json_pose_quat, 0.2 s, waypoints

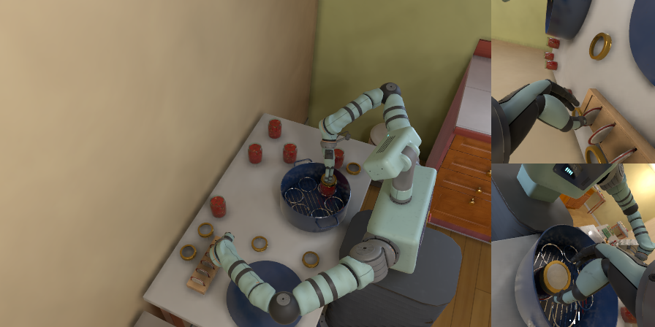R 338 -183 975, -1 1 -100, -31 95 1, 63, tips 12 1 105, 18 76 105, 3 76 105. L 596 279 923, 48 0 -88, -1 100 0, 22, tips 13 -22 104, 17 -56 106, 3 -57 105. Base. Camera 105 938 2345, 32 -57 -76, -90 -44 -4
{"right": {"position": [0.338, -0.183, 0.975], "rotation": [0.002, 0.155, -0.988, -0.005], "gripper": 0.063, "thumb": [0.012, 0.001, 0.105], "index": [0.018, 0.076, 0.105], "middle": [0.003, 0.076, 0.105]}, "left": {"position": [0.596, 0.279, 0.923], "rotation": [0.247, -0.006, 0.969, -0.001], "gripper": 0.022, "thumb": [0.013, -0.022, 0.104], "index": [0.017, -0.056, 0.106], "middle": [0.003, -0.057, 0.105]}, "base": [0.000, 0.000, 0.000]}

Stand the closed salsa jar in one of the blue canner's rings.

{"right": {"position": [0.379, -0.189, 0.995], "rotation": [0.001, 0.017, -1.000, -0.005], "gripper": 0.075, "thumb": [0.013, -0.006, 0.105], "index": [0.018, 0.084, 0.105], "middle": [0.003, 0.084, 0.105]}, "left": {"position": [0.596, 0.280, 0.923], "thumb": [0.013, -0.023, 0.105]}}
